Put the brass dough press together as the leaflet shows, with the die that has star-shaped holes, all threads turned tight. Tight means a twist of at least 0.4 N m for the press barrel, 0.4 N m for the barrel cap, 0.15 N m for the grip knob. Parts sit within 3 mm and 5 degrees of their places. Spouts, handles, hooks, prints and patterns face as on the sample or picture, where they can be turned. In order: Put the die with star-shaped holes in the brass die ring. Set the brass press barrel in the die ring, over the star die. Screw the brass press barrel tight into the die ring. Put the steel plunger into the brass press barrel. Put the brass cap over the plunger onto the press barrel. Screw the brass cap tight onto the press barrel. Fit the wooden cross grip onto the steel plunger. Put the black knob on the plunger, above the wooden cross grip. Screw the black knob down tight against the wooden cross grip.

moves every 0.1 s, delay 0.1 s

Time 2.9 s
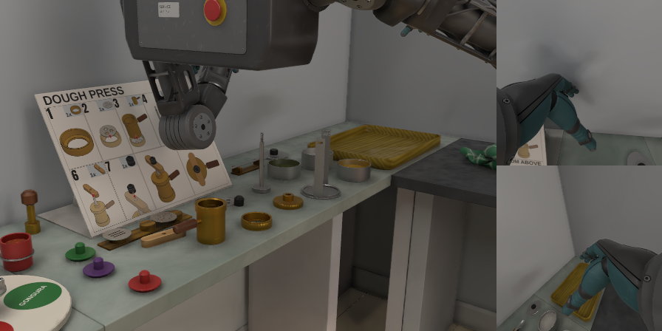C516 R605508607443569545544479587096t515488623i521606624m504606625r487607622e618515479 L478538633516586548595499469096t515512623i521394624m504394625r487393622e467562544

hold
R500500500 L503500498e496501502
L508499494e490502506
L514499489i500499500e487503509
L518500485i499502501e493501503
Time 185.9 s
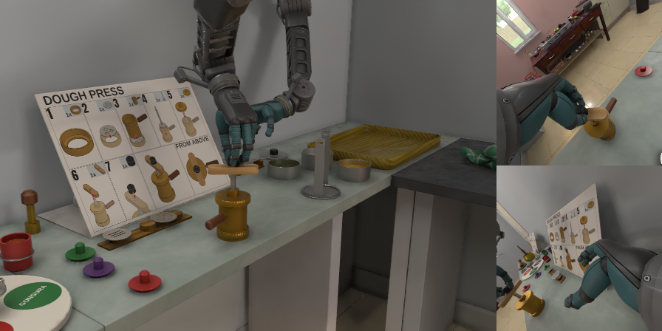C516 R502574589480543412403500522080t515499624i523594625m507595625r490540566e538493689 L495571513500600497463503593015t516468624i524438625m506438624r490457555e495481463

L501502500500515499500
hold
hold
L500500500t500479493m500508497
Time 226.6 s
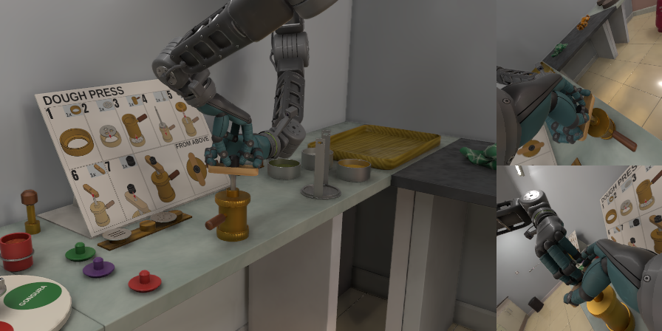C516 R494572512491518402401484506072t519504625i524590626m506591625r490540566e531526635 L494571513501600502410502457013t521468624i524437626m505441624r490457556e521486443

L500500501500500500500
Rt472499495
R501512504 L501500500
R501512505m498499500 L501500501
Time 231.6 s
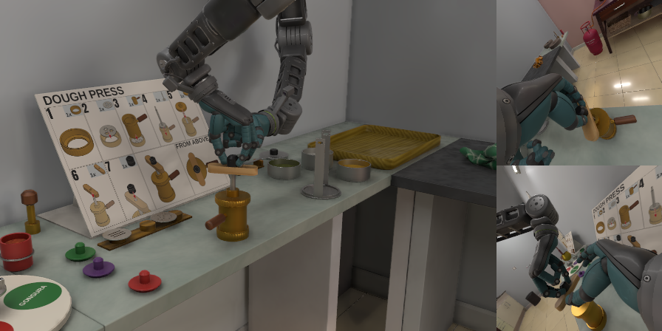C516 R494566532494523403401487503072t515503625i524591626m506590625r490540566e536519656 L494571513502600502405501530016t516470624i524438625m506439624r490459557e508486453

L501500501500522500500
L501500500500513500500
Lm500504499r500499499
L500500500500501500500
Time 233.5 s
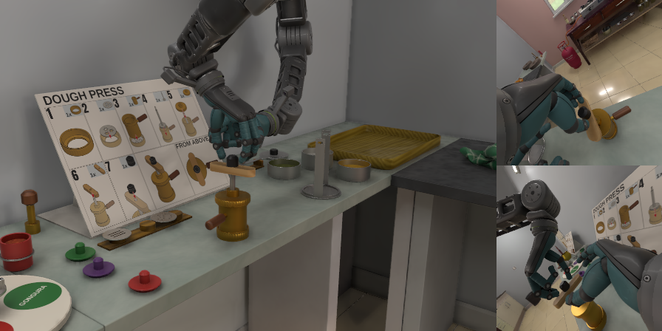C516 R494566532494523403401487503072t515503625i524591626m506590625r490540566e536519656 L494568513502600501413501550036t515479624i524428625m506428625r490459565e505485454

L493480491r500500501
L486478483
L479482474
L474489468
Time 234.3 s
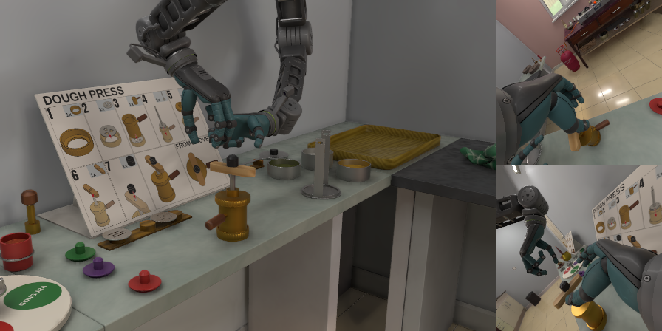C516 R494566532494523403401487503072t515503625i524591626m506590625r490540566e536519656 L481557497502600501413501550036t515479624i524428625m506428625r490459566e507474446

hold
hold
hold
hold
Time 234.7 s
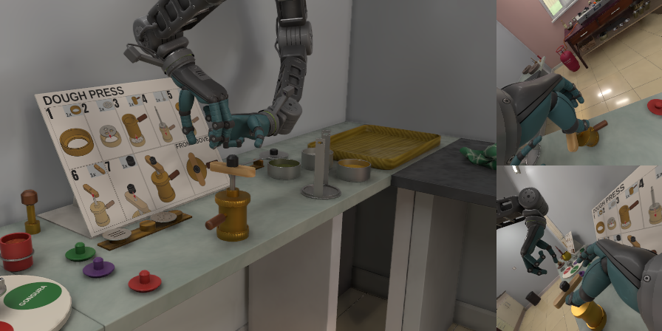C516 R494566532494523403401487503072t515503625i524591626m506590625r490540566e536519656 L481558496502600501413501550036t515479624i524428625m506428625r490459566e507474446

hold
hold
hold
hold
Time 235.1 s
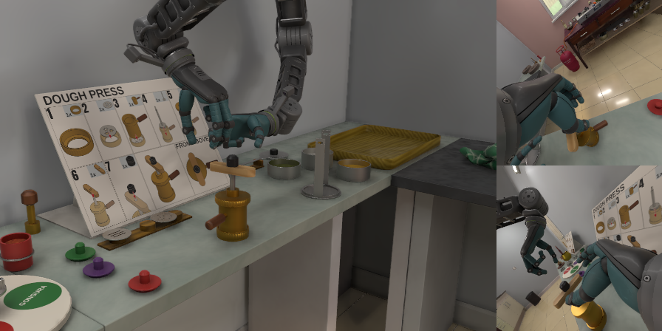C516 R494566532494523403401487503072t515503625i524591626m506590625r490540566e536519656 L481558496502600501413501550036t515479624i524428625m506428625r490459566e507474446

done
